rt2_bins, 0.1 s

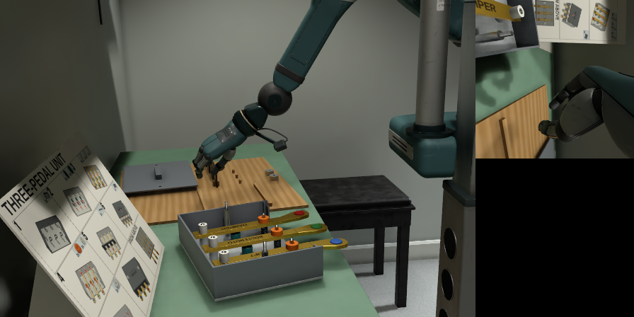R 114 624 902, 49 36 -80, -57 82 2, 13, tips 15 27 124, 15 66 125, 6 44 74. Base. Camera -1076 529 1261, 96 2 -27, 1 -100 -4

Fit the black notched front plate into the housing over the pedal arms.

0 138 128 128 128 128 124 221 128 128 128 128 128 128 128 128 128 128 128 128
